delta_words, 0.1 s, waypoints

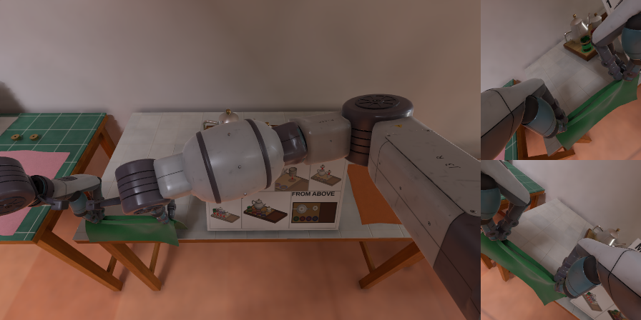R -207 585 316, 0 99 -17, -12 17 98, 0, tips 21 46 154, 30 64 155, 6 61 155. L -395 586 317, 0 99 -17, -13 -16 -98, 0, tips 20 -47 154, 30 -58 153, 7 -60 154. Base. Head 0 49. Camera 723, 0 75 66, 100 0 0

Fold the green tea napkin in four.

R down 22 near 48 tipnear 1t502517494i499487495m501495497 L down 22 near 59 tipnear 4t503483495i499507497m500504498 B500500500 E500497
